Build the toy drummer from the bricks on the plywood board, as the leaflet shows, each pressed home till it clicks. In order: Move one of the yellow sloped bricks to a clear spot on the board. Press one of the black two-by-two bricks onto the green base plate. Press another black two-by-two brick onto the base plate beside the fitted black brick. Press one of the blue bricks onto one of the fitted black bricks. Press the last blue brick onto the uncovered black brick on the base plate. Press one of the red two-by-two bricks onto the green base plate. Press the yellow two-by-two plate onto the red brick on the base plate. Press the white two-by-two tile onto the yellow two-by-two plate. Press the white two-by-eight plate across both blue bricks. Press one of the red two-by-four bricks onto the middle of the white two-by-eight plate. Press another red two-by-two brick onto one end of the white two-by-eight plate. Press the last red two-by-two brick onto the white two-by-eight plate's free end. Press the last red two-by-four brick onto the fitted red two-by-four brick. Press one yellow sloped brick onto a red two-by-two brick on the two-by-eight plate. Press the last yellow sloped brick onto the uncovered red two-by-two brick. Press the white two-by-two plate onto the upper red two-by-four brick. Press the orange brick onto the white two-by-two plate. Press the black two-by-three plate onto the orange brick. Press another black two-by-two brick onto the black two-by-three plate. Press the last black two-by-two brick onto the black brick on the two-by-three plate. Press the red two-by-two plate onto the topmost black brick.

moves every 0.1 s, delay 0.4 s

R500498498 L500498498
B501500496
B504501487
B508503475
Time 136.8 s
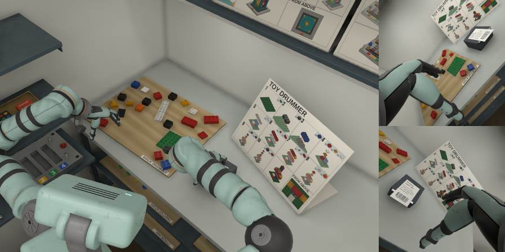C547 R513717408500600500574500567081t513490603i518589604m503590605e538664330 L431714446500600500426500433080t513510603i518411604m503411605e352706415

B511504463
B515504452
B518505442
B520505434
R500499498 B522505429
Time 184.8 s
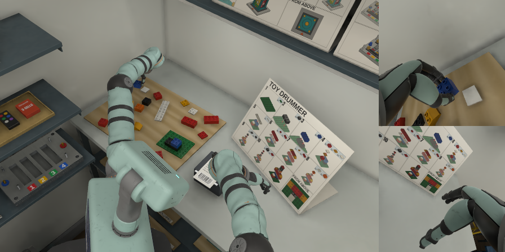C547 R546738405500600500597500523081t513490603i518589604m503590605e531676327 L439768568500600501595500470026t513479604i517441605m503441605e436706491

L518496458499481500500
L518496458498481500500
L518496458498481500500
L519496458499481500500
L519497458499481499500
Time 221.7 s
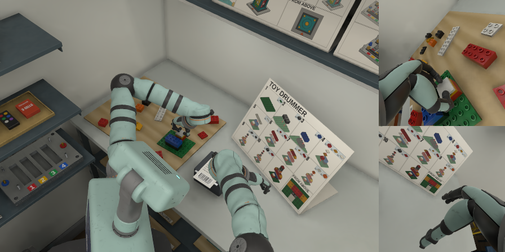C547 R546738405500600500597500523081t513490603i518589604m503590605e530676327 L490773498500600500582500442011t514478590i515445591m505464562e439707492

Lm500500497
Lt501497501
Lt501499501i500500502m500500497
L500505500t500500502i499499503
L500500500t500502502i499497503m501500500
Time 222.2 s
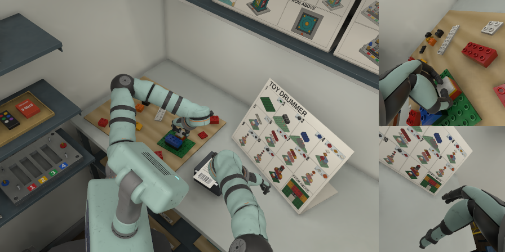C547 R546738405500600500597500523081t513490603i518589604m503590605e530677327 L489774498500600501582500443004t514474588i516450588m505464559e440707492

L500494500t500504503i499495504m500500504
L500489500t499511503i498488503m500500505
L498486501500499500500t500504502i499495502m499500505
L491488510500497500500t500507501i499493500
L485492523500494500500t499509501i499491500
L480497536500490500500t498510500i499490499
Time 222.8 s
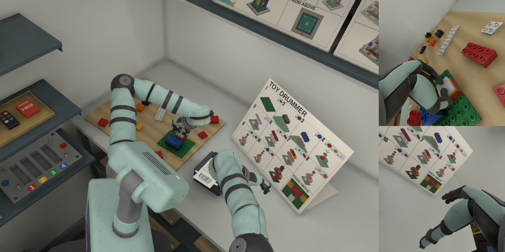C547 R546738406500600500597500523081t513490603i518589604m503590605e531677327 L490774498500600500582500442004t514474589i515449590m506464557e440707492

L477500543501489500500t498507500i499493500
L475501545501488500500t499503499
L475502545501488500500t501501499
L475502545501489500500
L476503543501489500500
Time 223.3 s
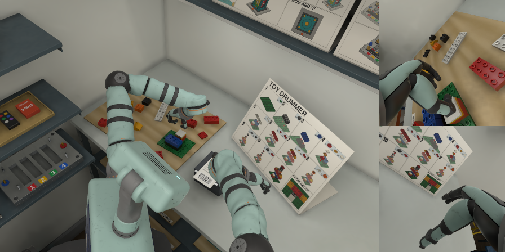C547 R546738405500600500597500523081t513490603i518589604m503590605e530676327 L484770508500600499587500450024t513486592i513435592m505464562e435701489

L481513534501491500500
L487521522501494500500
L493515510
hold
L499499498
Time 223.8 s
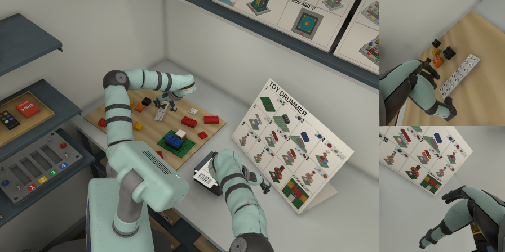C547 R546738406500600500597500523081t513490603i518589604m503590605e530676327 L471772533500600499596500471028t513489591i513433592m505464562e435700488

hold
hold
hold
hold
L500499499
